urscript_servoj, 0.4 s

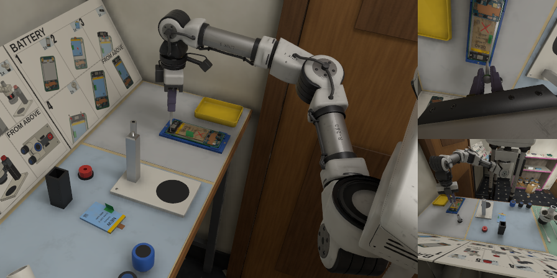R joints 61 114 -93 74 -66 94 155, 785 -229 967, 0 0 -100, -60 80 0, 14. Torso joints 530. Base. Camera 281 562 1577, 34 -72 -61, -86 -50 10
servoj([1.0721, 1.9862, -1.6288, 1.2840, -1.1569, 1.6376, 2.7135])
rq_move(223)
set_torso([0.530])
set_base([0.000, 0.000, 0.0000])

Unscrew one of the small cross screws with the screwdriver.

servoj([1.0744, 1.9773, -1.6274, 1.2907, -1.1656, 1.6330, 2.6652])
rq_move(255)
set_base([0.000, 0.000, -0.0001])
